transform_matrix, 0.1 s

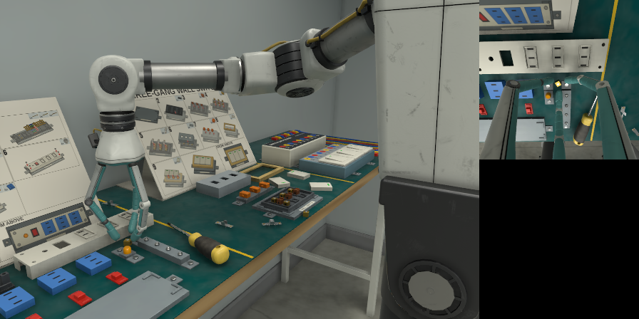R 538 -51 26, 0 0 -100, -51 -86 0, 27, tips 0 -20 200, 17 10 200, -17 10 200. Base. Camera -28 354 359, 57 -77 -27, -80 -59 1
matrix: 0.858 -0.514 0.000 0.538 -0.514 -0.858 -0.001 -0.051 0.000 0.001 -1.000 0.026; gripper: 0.027; thumb: 0.000 -0.020 0.200; index: 0.017 0.010 0.200; middle: -0.017 0.010 0.200
base: 0.000 0.000 0.000

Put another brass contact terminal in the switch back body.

matrix: 0.858 -0.514 0.001 0.538 -0.514 -0.858 0.000 -0.050 0.001 0.000 -1.000 0.024; middle: -0.017 0.010 0.199
